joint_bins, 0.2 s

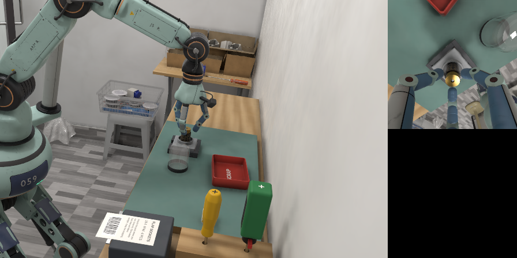R joints -28 21 82 -6 67 167, 468 239 98, 1 0 -100, -74 -67 -1, 36, tips 0 -26 147, 22 12 146, -23 13 147. Torso joints 159. Base. Camera 980 -694 606, -42 80 -43, 85 51 12

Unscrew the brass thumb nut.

128 128 128 128 128 128 34 128 138 128 120 123 128 136 124 128 128 128 128 128
